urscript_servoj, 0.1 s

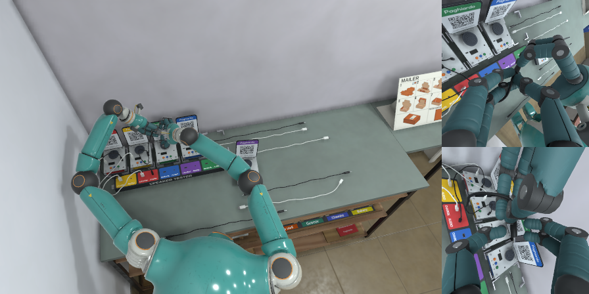R joints 117 4 -61 48 -108 46 -126, 597 330 303, 45 70 -55, 76 2 65, 25, tips 0 -22 129, 12 20 130, -12 20 130. L joints 95 83 -52 72 -60 88 -77, 574 345 323, 24 -52 -82, -15 -85 50, 0, tips 0 4 144, 12 -9 146, -12 -1 145. Torso joints 439. Base. Camera -235 -90 1388, 59 10 -80, 16 -99 -1
servoj([2.0426, 0.0685, -1.0647, 0.8334, -1.8828, 0.7959, -2.1921]) # right
rq_move(204) # right
set_thumb([0.000, -0.022, 0.129]) # right
set_index([0.012, 0.020, 0.130]) # right
set_middle([-0.012, 0.020, 0.130]) # right
servoj([1.6581, 1.4548, -0.8996, 1.2530, -1.0412, 1.5358, -1.3458]) # left
rq_move(255) # left
set_thumb([0.000, 0.004, 0.144]) # left
set_index([0.012, -0.009, 0.146]) # left
set_middle([-0.012, -0.001, 0.145]) # left
set_torso([0.439])
set_base([0.000, 0.000, 0.0000])

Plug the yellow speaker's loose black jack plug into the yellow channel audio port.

servoj([2.0391, 0.0768, -1.0649, 0.8456, -1.8846, 0.7964, -2.1874]) # right
servoj([1.6617, 1.4519, -0.9006, 1.2560, -1.0444, 1.5355, -1.3396]) # left
set_thumb([0.000, -0.014, 0.134]) # left
set_index([0.012, 0.007, 0.139]) # left
set_middle([-0.012, 0.011, 0.139]) # left
set_base([0.001, -0.006, 0.0120])
